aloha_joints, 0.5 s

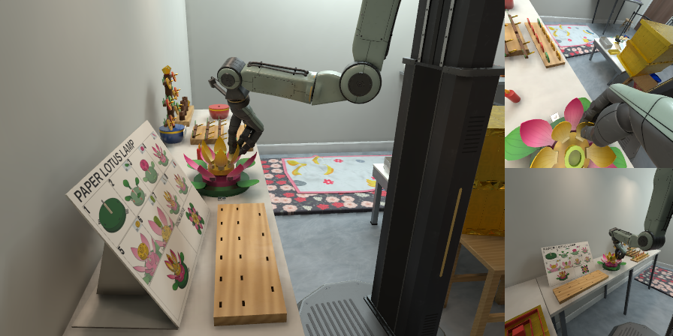R joints 27 0 98 -20 -102 129, 404 -247 110, 36 -3 -93, -86 -41 -32, 0, tips 20 47 149, 31 63 150, 8 63 150, -14 51 67. Torso joints 784. Base. Camera 573 877 517, -18 -91 -38, -98 20 0
[0.472, 0.000, 1.706, -0.356, -1.777, 2.251, 0.00, 0.020, 0.047, 0.149, 0.031, 0.063, 0.150, 0.008, 0.063, 0.150, -0.014, 0.051, 0.067, 0.784, 0.000, 0.000, 0.000]

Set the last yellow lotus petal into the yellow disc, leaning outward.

[0.471, 0.000, 1.705, -0.355, -1.775, 2.252, 0.05, 0.020, 0.040, 0.149, 0.031, 0.069, 0.150, 0.008, 0.069, 0.150, -0.014, 0.051, 0.068, 0.784, 0.000, 0.000, 0.000]
